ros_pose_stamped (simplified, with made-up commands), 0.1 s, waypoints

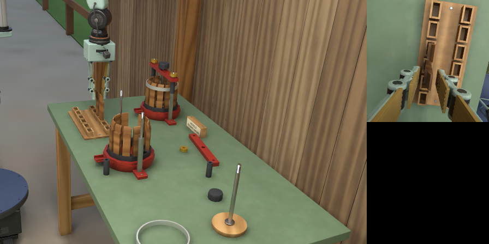R 537 348 136, 0 0 -100, -39 -92 0, 34. Base. Camera 1955 -819 832, -57 72 -40, 76 65 9
pose: {position: {x: 0.5373, y: 0.3480, z: 0.1355}, orientation: {x: 0.980, y: -0.197, z: -0.002, w: 0.002}}
gripper: {position: 0.0340}
base: {forward: 0.0000, left: 0.0000, turn_left: 0.000}

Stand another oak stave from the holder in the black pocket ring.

pose: {position: {x: 0.5370, y: 0.3475, z: 0.1205}, orientation: {x: 0.980, y: -0.198, z: 0.000, w: -0.002}}
gripper: {position: 0.0000}
base: {forward: -0.0004, left: 0.0003, turn_left: 0.001}
